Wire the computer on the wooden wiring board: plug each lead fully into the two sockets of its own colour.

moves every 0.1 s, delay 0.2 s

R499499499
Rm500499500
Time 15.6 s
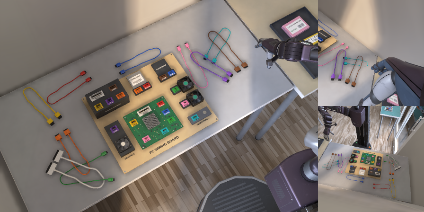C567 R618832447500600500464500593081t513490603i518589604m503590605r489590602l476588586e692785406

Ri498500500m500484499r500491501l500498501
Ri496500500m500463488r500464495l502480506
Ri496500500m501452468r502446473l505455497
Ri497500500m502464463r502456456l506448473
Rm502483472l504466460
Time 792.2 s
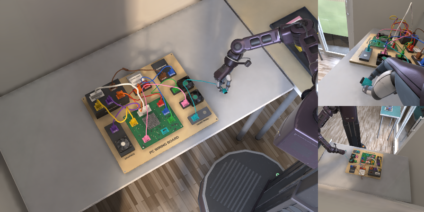C567 R589887436521584449408499461005t514527604i513552605m505538553r491536547l482535543e655816464

Re508516491
Re507517490
Re506518489
Re505517489
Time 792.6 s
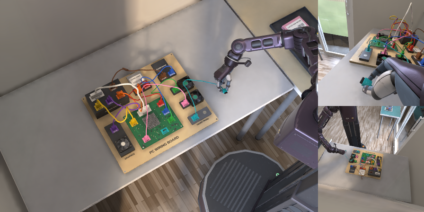C567 R589887436521584449408499461005t514527604i513552605m505538553r491536547l482535543e659823460

hold
hold
hold
R500507500t501518493i503483493
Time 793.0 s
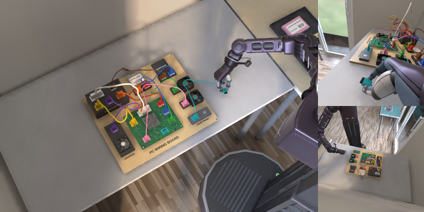C567 R589887436521584449408499461005t514527604i513552605m505538553r491536547l482535543e661829456

R500514501500500501500t501515495i502485495
R500516500t501513496i502487496
R499512500500500501500t501512496i502488496
R500506499t501511497i502489497
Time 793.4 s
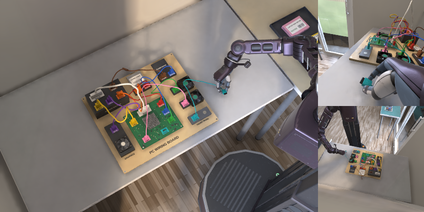C567 R589892437520584449408498461005t513527604i513553605m505538553r491536547l482535543e660831455

R500502499t501510497i501490497
R500500499
hold
Rt501509497i502491497
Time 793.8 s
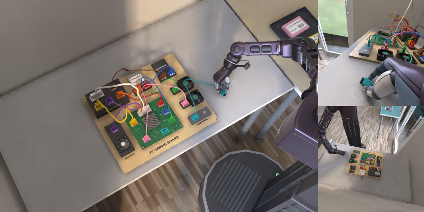C567 R589894437520584449408498461006t513527604i513553605m505538553r491536547l482535543e659832454

hold
Rt500505499i500495499
R500500499t500501500i499500500
Rt500498500i499502500
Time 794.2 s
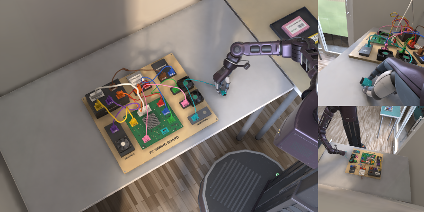C567 R589894437520584449408498461006t513527604i513553605m505538553r491536547l482535543e659832454

Rt500496500i500504500
Ri500503500
Ri500502500
Rm500499504r500500503l500499501
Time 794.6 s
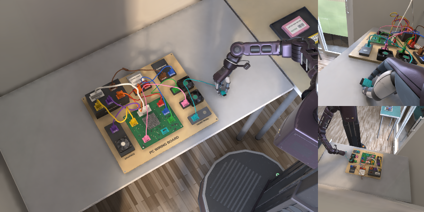C567 R589894437520584449408498461010t513524604i513556605m505538553r491536547l482535543e659832454

Rt500499500m500498506r500499504l500498504
R499501499m500499507r500498506l500499503
Rm500500505l501499505
R500501499m500501503r500500503
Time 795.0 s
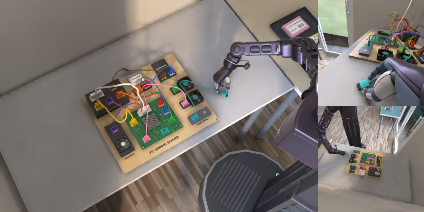C567 R589894437520584449408498461012t513522604i513557605m505536557r491535550l481534545e659832454

Rm500500502r500500502l501499503
Rm500500502
Rl500500501
Rr500500501
R500499498500495500500t500498500i500501500
R500499497501488501500t500497500
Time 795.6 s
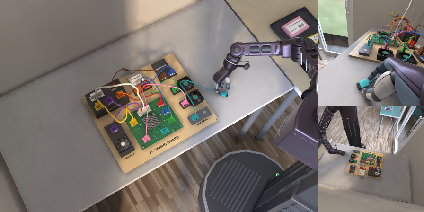C567 R589894437520584449408498461012t513522604i513558605m505536562r491534555l482533550e659832454

R499499496502483501500t500498500
R499499496502480501500
R499499496502480501500e476495503
R499500496502480501500e476491505
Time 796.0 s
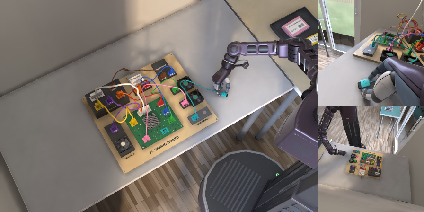C567 R589894436526585453414498449015t513520604i513558605m505536562r491534555l482533550e655833454

R499500497502480501500e475489505
R500501497502480501500e475489504
R500501498502481501500e475488503
R500501498502481501500e475489502
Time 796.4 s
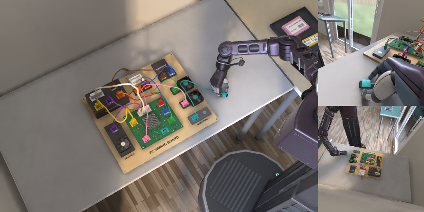C567 R589894435538586466436498424015t513520604i513559605m505536562r491534555l482533550e642829456

R500502498502485500500t498500500
R500502499501492500500
hold
Rt498500501
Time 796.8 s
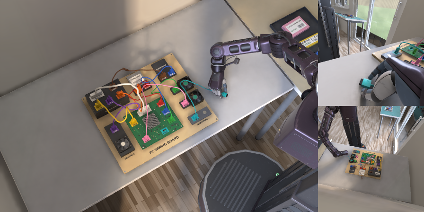C567 R589894435543587478455499411014t514520604i513558605m505536562r491534555l482533550e634826456

Rt497499501
R501502498499499500500e498498500
R501502498496496502500e493498499
R501502499495495502500t497498500
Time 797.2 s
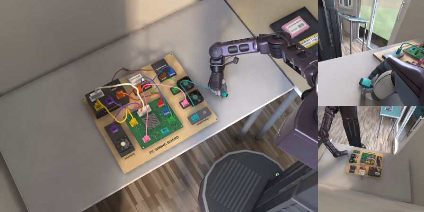C567 R589894436543587478457499410014t514521605i513559605m505536562r491534555l482533550e634825456

hold
R501503498499500501500t496498500
Rt495497500
hold
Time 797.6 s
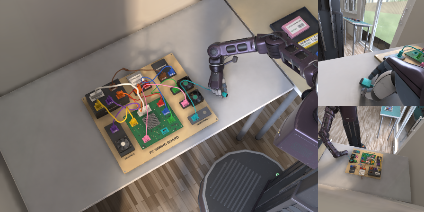C567 R589894436543587477461494408014t514521605i513559605m505536562r491534555l482533550e632825455

Rt497505500i500495500
Rt498505500
Ri500494500
R501503498t498506500i500494500
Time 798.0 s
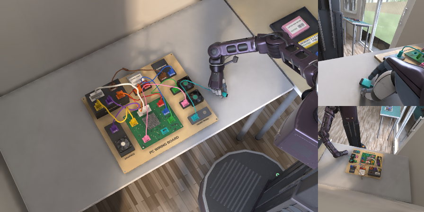C567 R589894436542588477461494408013t514521605i513557606m505536562r491534555l482533550e632825455

Rt498507499i501494500
Rt498507499i501494500
Rt498507498i501494498
Rt499514496i502487495m500500498r500500498l500500499
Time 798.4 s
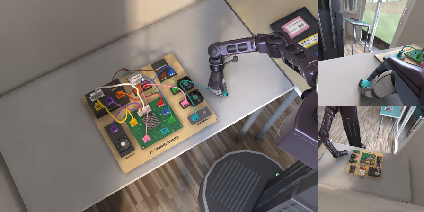C567 R589894436542588477461494408007t515524605i513551606m505536562r491534555l482533550e632825455

Rt500522492i504480491m500500497l501500498
Rt500523491i504480491r500500498
R501501497t500524491i504480491m500500497r500500498l501500498
R501498497m500500497r500500498l501500498e500496503
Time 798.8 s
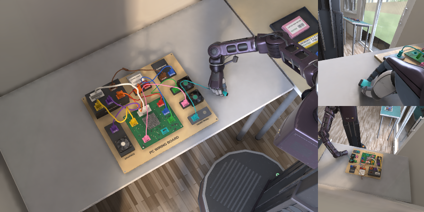C567 R589894436542588477461494408005t515525605i513550605m505536560r491534554l482533548e632825455

R500493498r500500498e500491506
R500487499t500520493i503482492m500500497r500500498l500500498e501487508
R500487498t500513496i502488496r500500498l500500498e502489507
R501492498t500511497i502490497m500500497r500500498
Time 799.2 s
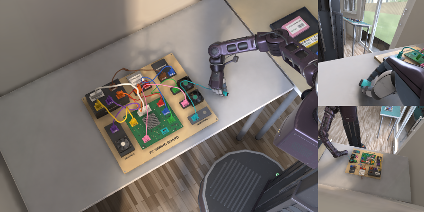C567 R589893435542587476461494408005t514525605i513550605m506537557r492534552l483533546e632823457

Rr500500498l500501498
Rm500500498r500501498
Rm500501498
R499493499501500501500
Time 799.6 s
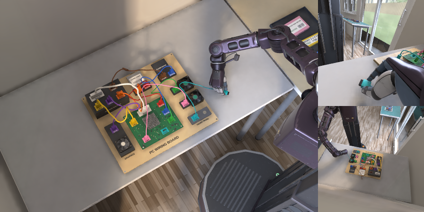C567 R590890435542587476461494408006t514525605i513551606m506537554r492534549l482533544e633820458

R498480501503501503500e508481511
R497468500506503507500t501511497r500501499l500501499e518470518
R497460495510504512500
R497457488513503516500t501512497i501488496
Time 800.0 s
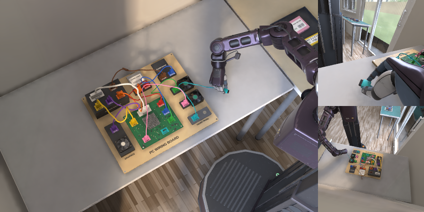C567 R588883436537590479459496409007t514525605i513551606m506538553r492535548l482534543e637813463

R495456484515502518500t501511497i501489496
R493459481514500518500
R490463480513499518500
R488467481512499518500
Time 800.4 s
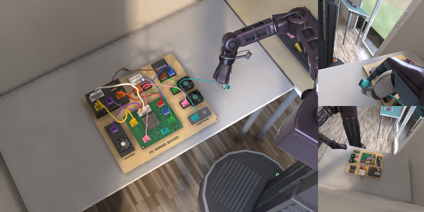C567 R586867432517599496456503410006t514525605i513551606m506538553r492536547l482535543e646804467

R486471483512499519500
R482476485512498519500
R479481488511498519500
R475486490511499520500
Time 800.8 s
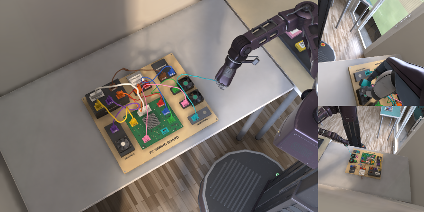C567 R580854426490598514456508410007t514525605i513551606m506538553r492536547l482535543e651797469

R471491492510500520500
R468495494510500521500t501512496i502488496
R465499495509501521500t501515496i502486495
R463502493509502521500t502517495i503484494
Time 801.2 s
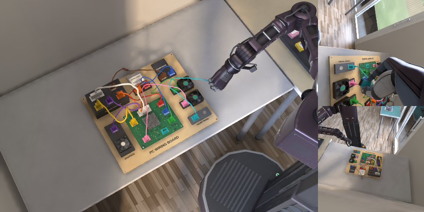C567 R568849423463588528455509411006t514525605i513551606m506538553r492536547l482535543e648797469

R460505490509503522500t501518494i503482493
R459508485508505521500t502520493i504480492
R458511477507507520500t501522492i504478491
R459513469507509517500
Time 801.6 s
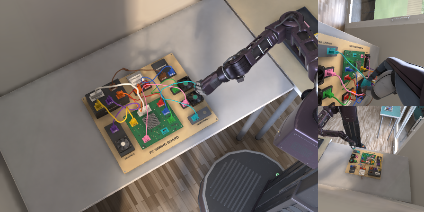C567 R551849420439569539450505414006t515525605i513550606m506538553r492536547l482535543e640807466

R462514462505511513500
R468516458503513509500
R472521455502514505500
R477528458501515503500
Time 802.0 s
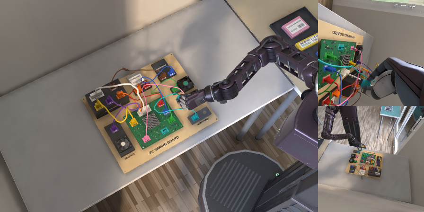C567 R535853407432552552438499421006t515525605i513550606m506538552r492536547l482535543e627827452

R481537463500516502500e479530441
R486544472500515502500
R491547481501512501500
R496542489501508500500
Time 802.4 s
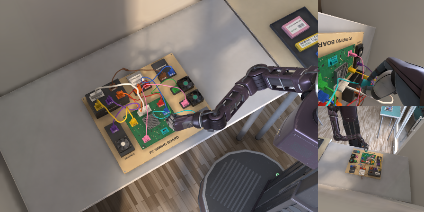C567 R526866392443549566423496437006t515525605i514550606m506538552r492536547l482535543e615843429

R498535494
R499523497
R500511499500500500500t501519493i503482492
Rt501513496i502488495r500501499
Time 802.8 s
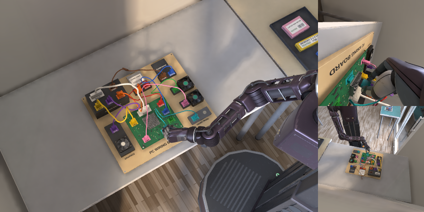C567 R524881388449548572417496444006t515525605i514550606m506538552r492536547l482535543e614849414

Rt500511497i501490496
hold
hold
hold
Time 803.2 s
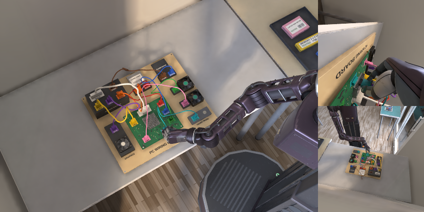C567 R524883387449548572417495444006t515525605i513551606m506538552r492536547l482535543e615849412

R500499501
hold
R500500500
hold
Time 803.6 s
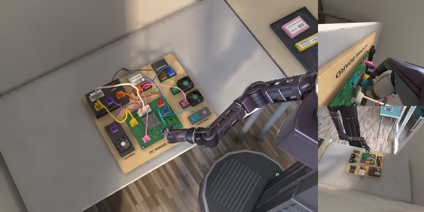C567 R524883388449547572417495444006t515525605i513551605m506538552r492537547l482535543e615849413

hold
R501503499501499496500
R501506499501499493500
R500505499501499494500
R500504499
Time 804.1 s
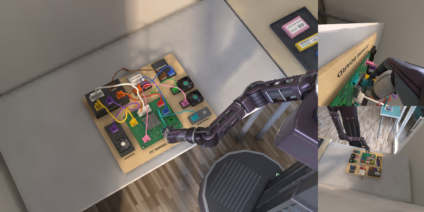C567 R524884388450549572417499444006t515525605i513551605m506538552r492537547l482535543e615849413

R500505500
R500507500
Rt501512497i502488496
Rt502514496i502486495
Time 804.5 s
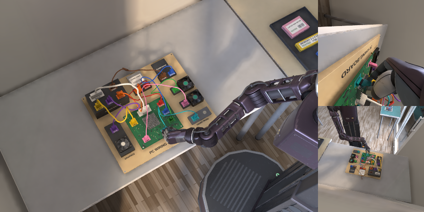C567 R524885388451550572418502443006t514525605i513551605m506538552r492537547l482535543e614849412

Rt504516495i503484494
Rt504518494i503482493
R500504501500501499500t505522492i504480491
R499503501500504499500i504479491
R499501501500506499500
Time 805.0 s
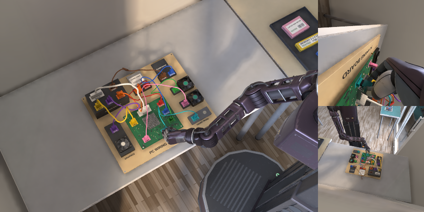C567 R524886388451550572418502443006t513525605i513550605m506538552r492537547l482535543e614849412

R499502500500505499500
R500504500
R500505500
R500507501500500500500
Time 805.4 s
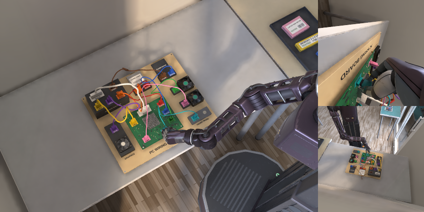C567 R524886388456550575414502448006t514525605i513550605m506538552r492537547l482535543e613849409

R500507501
hold
hold
hold
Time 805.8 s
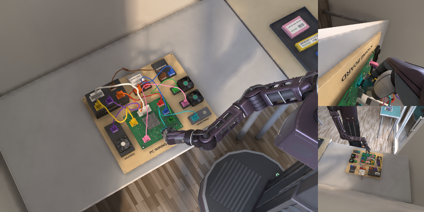C567 R524886388456550575414502448006t513526605i513550605m506538552r492537547l482535543e613849409

Rt506522491
R500505501t507522492i504480492
R500503501
R499501501t506520493i503481493e498497503
